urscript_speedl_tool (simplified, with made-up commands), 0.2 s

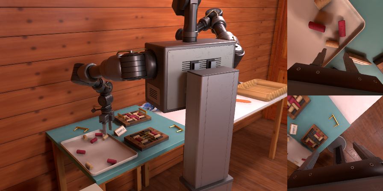R 219 414 1463, 0 100 0, 99 0 17, 110. L -237 705 1426, 0 100 0, 39 0 92, 55. Base. Camera 766, 0 32 95, 100 1 0

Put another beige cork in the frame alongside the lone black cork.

right: speedl(in_tool([0.000, 0.000, 0.000, 0.00, 0.00, 0.00]), a=5)
right: rq_move(0)
left: speedl(in_tool([0.055, -0.035, 0.018, 0.00, 0.00, 0.00]), a=5)
left: rq_move(128)
set_base([0.000, 0.000, 0.00])
